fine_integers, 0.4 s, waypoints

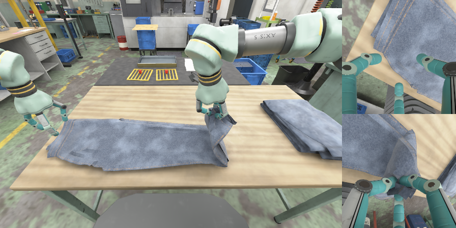R 469 -150 206, 14 -31 -94, -2 -95 31, 7, tips 0 -11 143, 10 4 143, -11 6 143. L 471 451 139, 0 0 -100, 92 -38 0, 70, tips 0 43 147, 37 -21 147, -37 -21 147. Base. Head 0 41. Camera 110 2 519, 75 0 -66, 0 -100 0
46918,-14986,20592,28163,67,2078,651,0,-1103,14349,986,350,14273,-1073,596,14309,47115,45120,13886,26098,17399,-13,6996,0,4313,14691,3731,-2119,14653,-3721,-2137,14674,0,0,0,9,7196

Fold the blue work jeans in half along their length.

46803,-8017,16197,26157,51,2156,919,0,670,13263,-1265,-699,12644,1261,-722,12594,47101,45111,13895,26100,17401,-6,6959,0,4245,14636,3750,-2118,14649,-3754,-2107,14674,0,-3,2,16,7197
